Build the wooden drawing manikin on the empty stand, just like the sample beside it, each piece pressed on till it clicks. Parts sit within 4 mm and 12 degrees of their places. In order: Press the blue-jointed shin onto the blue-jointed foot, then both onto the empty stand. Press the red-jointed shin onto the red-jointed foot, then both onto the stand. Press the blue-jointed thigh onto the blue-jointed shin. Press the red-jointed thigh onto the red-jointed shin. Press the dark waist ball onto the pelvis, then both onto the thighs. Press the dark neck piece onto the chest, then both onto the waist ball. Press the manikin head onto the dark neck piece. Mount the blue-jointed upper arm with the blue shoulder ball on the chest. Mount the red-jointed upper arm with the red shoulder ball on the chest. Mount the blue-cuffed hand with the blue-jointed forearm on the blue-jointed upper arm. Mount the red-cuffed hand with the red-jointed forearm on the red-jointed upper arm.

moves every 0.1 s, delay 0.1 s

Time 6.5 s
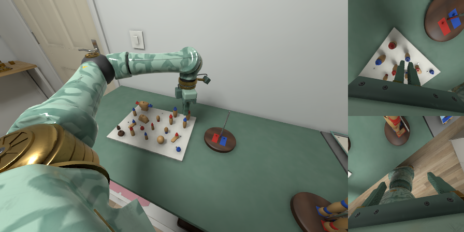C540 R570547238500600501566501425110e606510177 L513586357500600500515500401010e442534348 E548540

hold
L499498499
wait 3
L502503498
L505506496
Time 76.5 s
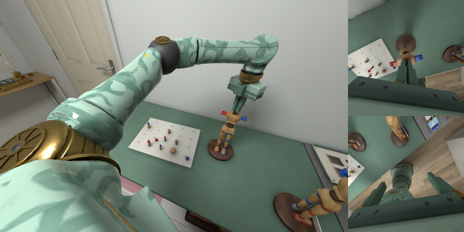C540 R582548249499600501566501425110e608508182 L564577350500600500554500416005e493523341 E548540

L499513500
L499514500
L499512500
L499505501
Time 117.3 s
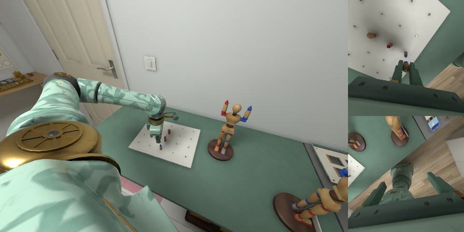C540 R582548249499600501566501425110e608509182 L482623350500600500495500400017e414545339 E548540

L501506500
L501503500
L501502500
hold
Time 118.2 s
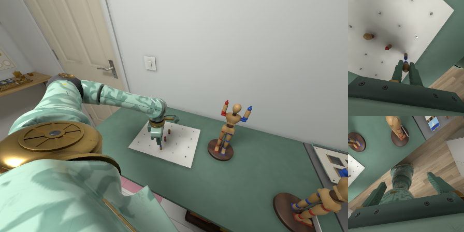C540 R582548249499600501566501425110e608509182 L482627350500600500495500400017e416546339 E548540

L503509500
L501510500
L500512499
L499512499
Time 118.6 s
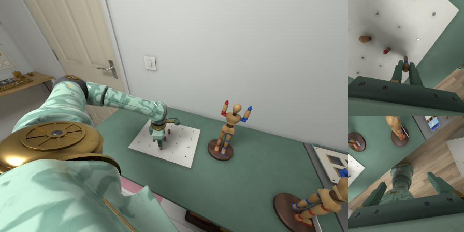C540 R582548249499600501566501425110e608509182 L484632350500600500495500400017e418548341 E548540

L499513499
L498513500
hold
hold
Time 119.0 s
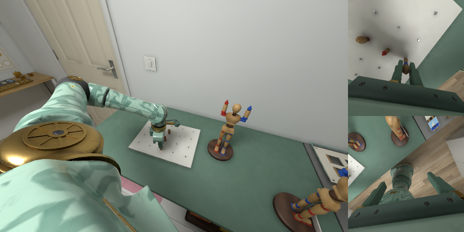C540 R582548249499600501566501425110e608509182 L484634350500600501495501400018e419549341 E548540

L499506499
L499505499
L499496499
L501485499
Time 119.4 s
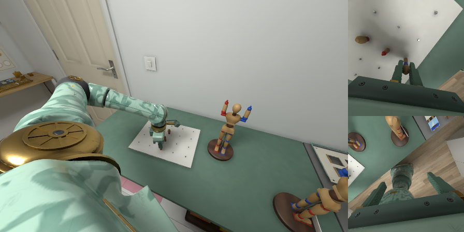C540 R582548249499600501566501425110e608509182 L484634350500600501495501400017e419549341 E548540

L512471498
L525462494
L538458492
L546457490e533498517
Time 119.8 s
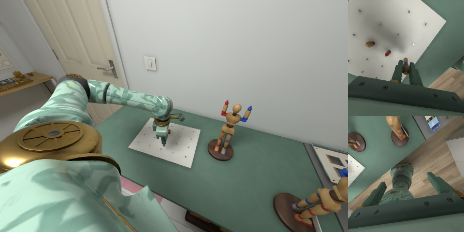C540 R582548249499600501566501425110e608508182 L490622348500600501495501400017e420547342 E548540

L549457490e540495518
L549456489e544491517
L548456489e547487515
L548457489
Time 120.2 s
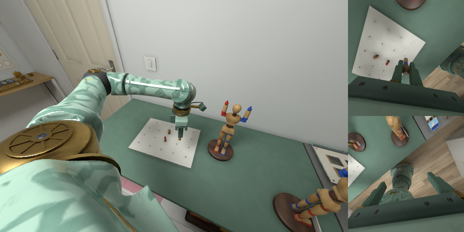C540 R583549249500600501566501425110e608509182 L508607344500600501495501400017e436546349 E548540

L549457489
L549456489
L548456489
L548457489
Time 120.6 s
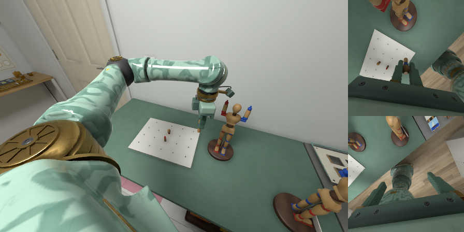C540 R582548249500600501566501425110e608508182 L530586339499600500495500400017e457538352 E548540

L548457489
L549457490
L549456495
L548457502
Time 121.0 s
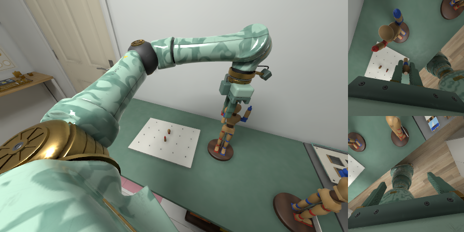C540 R582548249500600501566501425110e608508182 L550568335499600500495500400017e478526348 E548540

L546460514
L541466523
L532477524
L522488519
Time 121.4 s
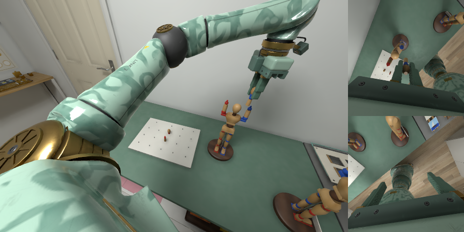C540 R582548249500600501566501425110e608508182 L568552340499600499495499400017e497517336 E548540

L512501511
L504508505
L501510502
L500507501
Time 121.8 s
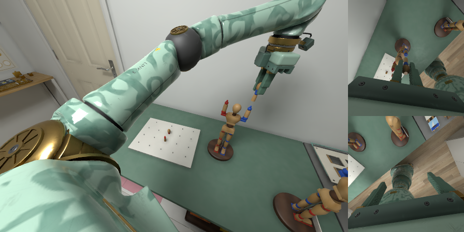C540 R582548249499600501566501425110e608508182 L573552344500600501495500400017e505517331 E548540

L500504500
L500502500
hold
hold
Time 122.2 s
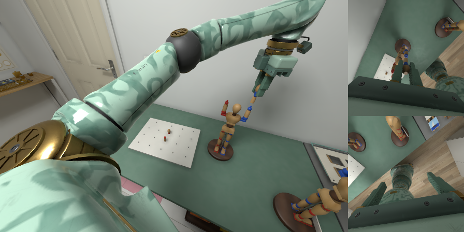C540 R582548249499600501566501425110e608508182 L573554344500600500495500400017e505518331 E548540

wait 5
L499504498
L499509498
L501510499
L502509500
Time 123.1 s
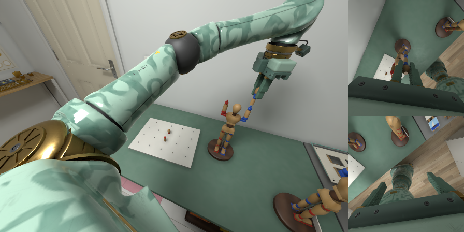C540 R582548249499600501566501425110e608508182 L573556344500600501495501400017e505519332 E548540

L501510499
L499512499
L498512500
L499514500
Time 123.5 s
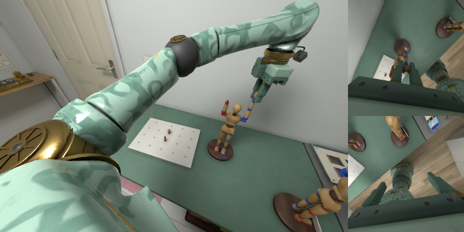C540 R582548249499600501566501425110e608508182 L574560344500600501495501400017e504522333 E548540

hold
L500511501
hold
hold
L500503501
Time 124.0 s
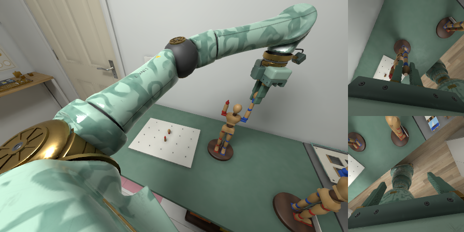C540 R582548249499600501566501425110e608509182 L574561344500600501495501400018e504523334 E548540

L500498501
L500497501
hold
hold
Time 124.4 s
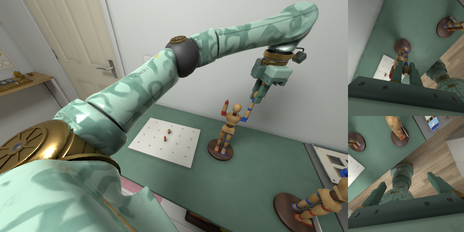C540 R582548249499600501566501425110e608508182 L574561344499600500495500400018e505522333 E548540

hold
L500498499500500499513
hold
hold
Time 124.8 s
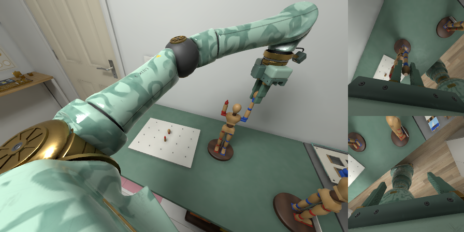C540 R582548249499600501566501425110e608508182 L574560344500600500495500400030e504522333 E548540

hold
L499498500
L499492500
L500485500
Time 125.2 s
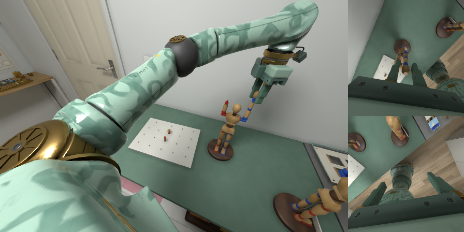C540 R582548249499600501566501425110e608508182 L574560344500600500495500400031e504522333 E548540

L500476499
L499471499
L494470502
L486477505500500500503
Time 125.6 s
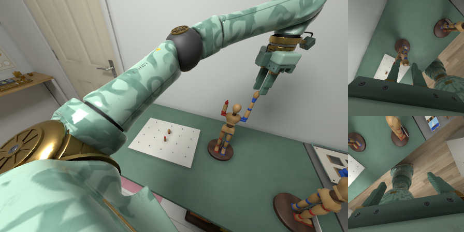C540 R582548249499600501566501425110e608508182 L574551344500600500495500400031e506517331 E548540

L474498511
L463521516
L456536519
L452540520
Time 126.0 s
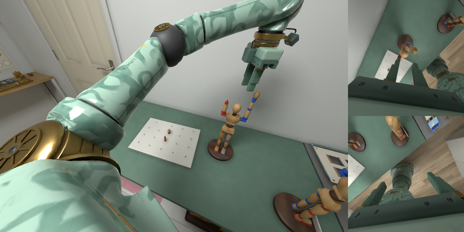C540 R582548249499600501566501425110e608508182 L562552349501600501495501400034e496516337 E548540

L453540519
L453540518
L453541519
L453540519
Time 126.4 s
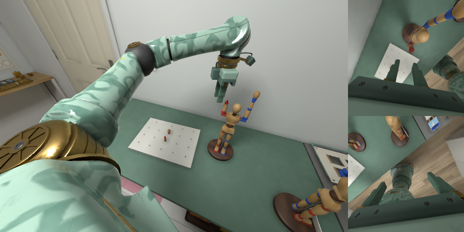C540 R582548249499600501566501425110e608509182 L543569357501600501495501400034e475527349 E548540

L453540519
L453541519500500501500
L454541518
L454540518
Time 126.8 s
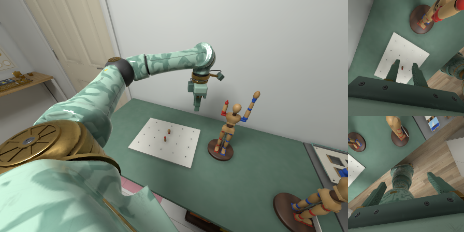C540 R582548249499600501566501425110e608508182 L524586366500600501495501400034e456538352 E548540

L453540519
L453540519
L453541519
L456542518
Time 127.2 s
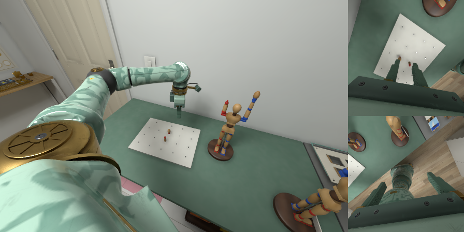C540 R582548249499600501566501425110e608509182 L505603374500600500494500400034e439545349 E548540

L465547514
L477550509
L489544504
L496533501
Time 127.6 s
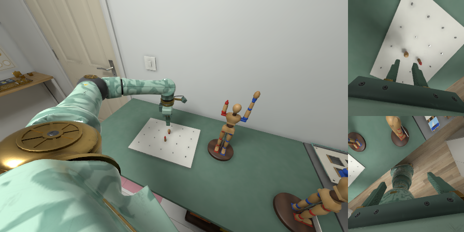C540 R582548249499600501566501425110e608508182 L493620379500600500494500400034e431550346 E548540

L500519499
L502509499
L502503500
L501501500
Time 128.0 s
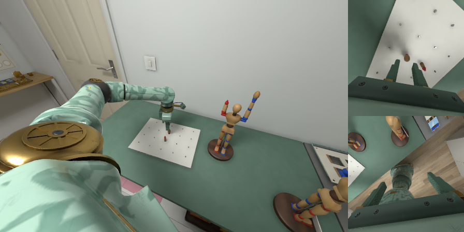C540 R582548249499600501566501425110e608508182 L493630380500600500494500400034e432553346 E548540

hold
L500500499
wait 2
L503503499
L505507497
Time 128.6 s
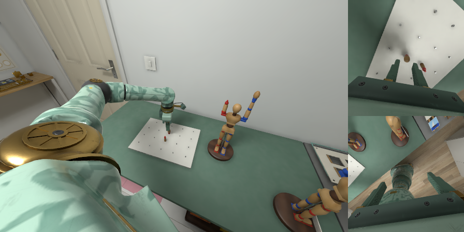C540 R582548249499600501566501425110e608508182 L493631380500600500495500400034e433554347 E548540

L504509497
L502510499
L500514499
L500516499
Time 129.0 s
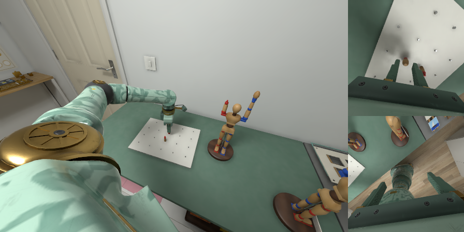C540 R582548249499600501566501425110e608508182 L494634379500600500494500400034e434555347 E548540

L499514500
L500510500
hold
hold
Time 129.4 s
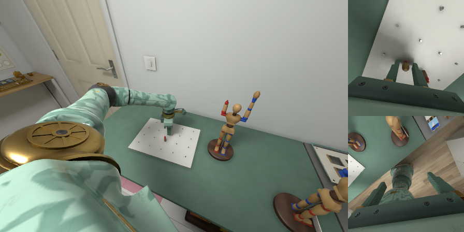C540 R582548249499600501566501425110e608508182 L494640379500600500495500400034e436558347 E548540

hold
L499500500500500500467
hold
hold
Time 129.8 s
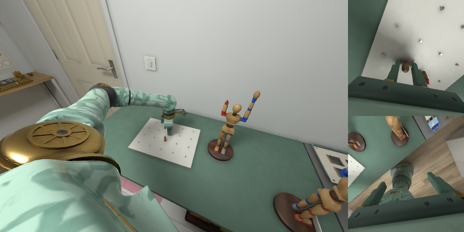C540 R582548249499600501566501425110e608508182 L494640379500600500495500400018e436558347 E548540

hold
L500496500
L500489500
L498480495
L493472486
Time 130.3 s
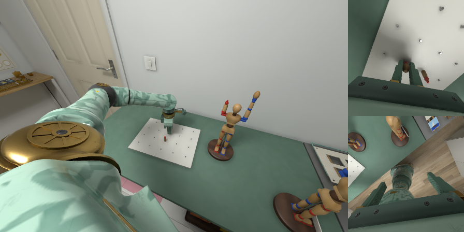C540 R582548249499600501566501425110e608508182 L494639379500600500494500400017e436557347 E548540

L489468478
L485468472
L486473471
L488484476
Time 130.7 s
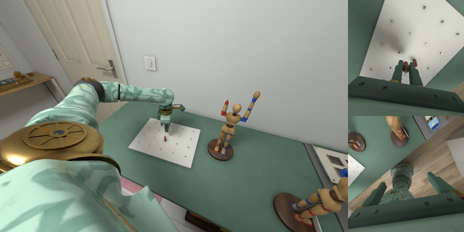C540 R582548249499600501566501425110e608508182 L490627371500600501494501400017e426551344 E548540

L493495484
L497505493
L500509498
L501507500
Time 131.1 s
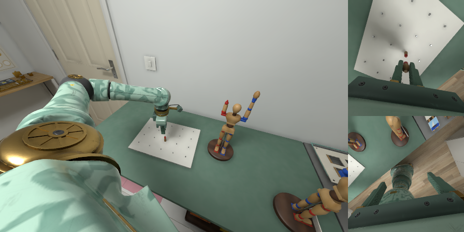C540 R582548249499600501566501425110e608509182 L487623364500600500495500400017e421548342 E548540

L501504500
L501502500
hold
L500500500
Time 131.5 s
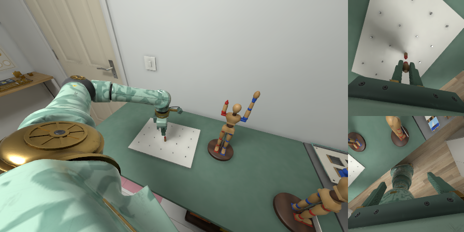C540 R582548249499600501566501425110e608508182 L487626364500600500494500400017e422549343 E548540

hold
hold
L502505500
L504509500
L504510500
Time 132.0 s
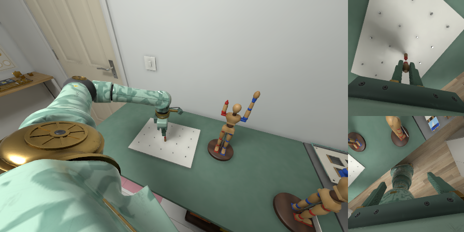C540 R582548249499600501566501425110e608508182 L488627364500600500495500400017e423550343 E548540

L503509500
L501510500
L500512500
L499512499
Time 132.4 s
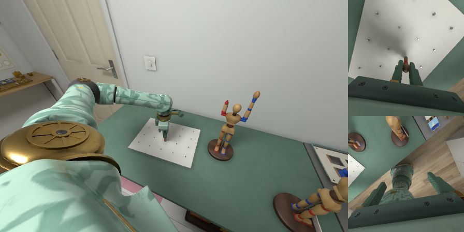C540 R582548249499600501566501425110e608508182 L489632365500600500495500400017e425552344 E548540

L499514498
L498514499
hold
hold
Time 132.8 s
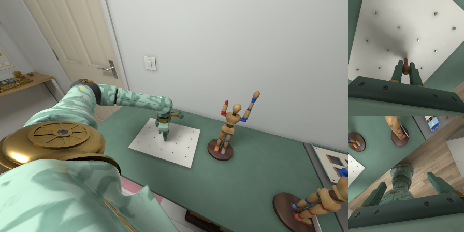C540 R582548249499600501566501425110e608509182 L489634365500600501495501400018e425553344 E548540

hold
L499507499
L499505499
L499496499
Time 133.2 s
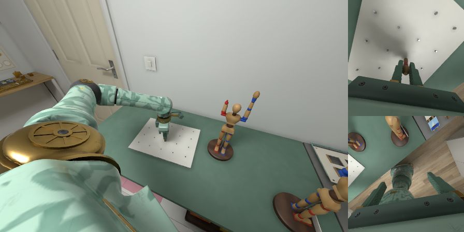C540 R582548249499600501566501425110e608509182 L489634365500600501495501400017e425553344 E548540

L500485499
L510470499
L521460497e508490505
L531454496
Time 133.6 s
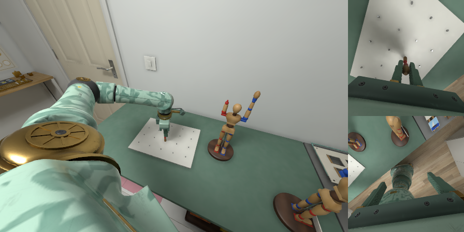C540 R582548249499600501566501425110e608508182 L492626364500600500495500400017e425551344 E548540

L537452495
L539452494
L540452494
L540451494
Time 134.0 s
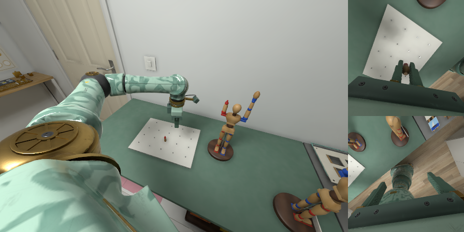C540 R582548249499600501566501425110e608509182 L504609362500600500495500400017e434548348 E548540

L540451494
L540452494
L540452494
L539452494
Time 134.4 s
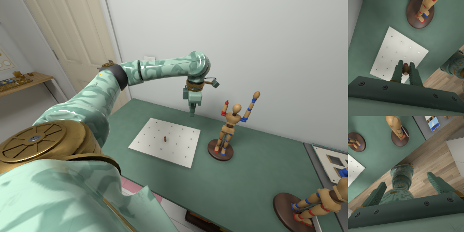C540 R582548249500600501566501425110e608509182 L523586359500600500495500400017e450542351 E548540

L539452495
L539452495
L539452494
L538454494
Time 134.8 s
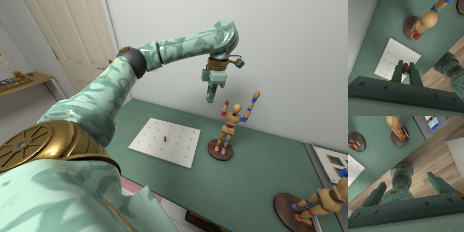C540 R582548249500600501566501425110e608509182 L539566357499600500495500400017e467531350 E548540

L535458495
L528469496
L519483497
L511498498
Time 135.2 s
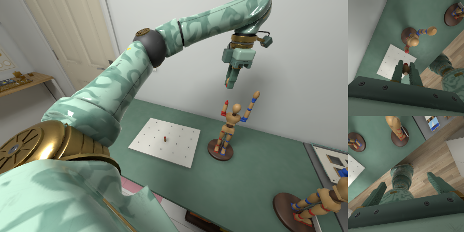C540 R582548249499600501566501425110e608509182 L552551355499600500495500400017e484519344 E548540

L504506500
L501508500
L500506500
L501504499
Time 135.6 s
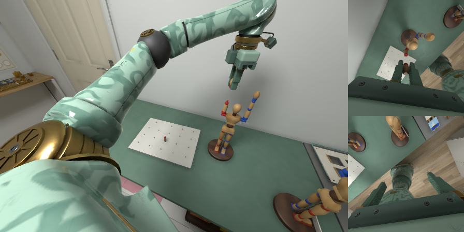C540 R582548249499600501566501425110e608509182 L554553354500600500495500400017e487519343 E548540

L501502499
L500501499
hold
hold
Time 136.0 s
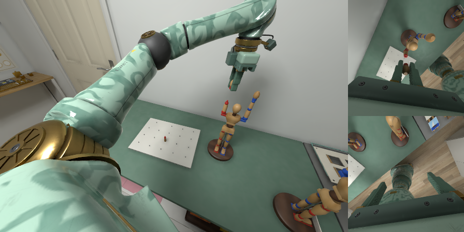C540 R582548249499600501566501425110e608509182 L555554354500600500495500400017e487520343 E548540

hold
L492505501
L482513502
L471526504
L463535505
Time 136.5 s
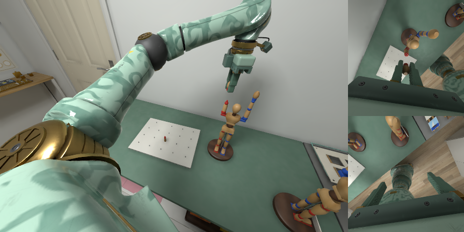C540 R582548249499600501566501425110e608509182 L551557355500600501495501400017e483522345 E548540

L458541506
L457542505
L458542505
L458543505
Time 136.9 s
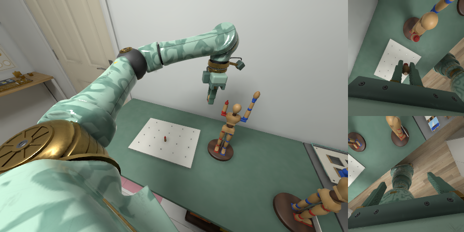C540 R582548249499600501566501425110e608509182 L536573357500600501495501400017e465532351 E548540

L458542505
L457542505
L457542506
L457543505
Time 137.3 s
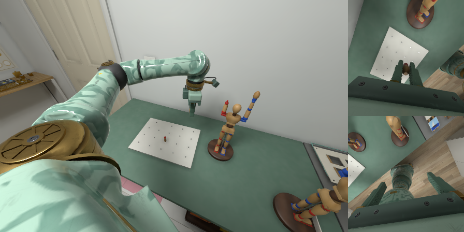C540 R582548249499600501566501425110e608509182 L518591360500600501495501400017e447542351 E548540

L457543505
L457542505
L459541505
L461540505
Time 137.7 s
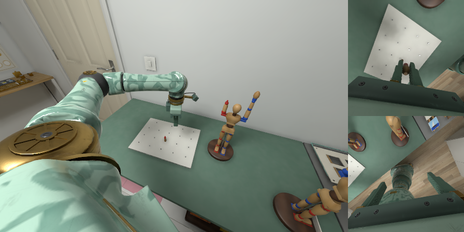C540 R582548249499600501566501425110e608509182 L501609363500600500495500400017e431547347 E548540

L470534504
L480527502
L491519501
L498513500
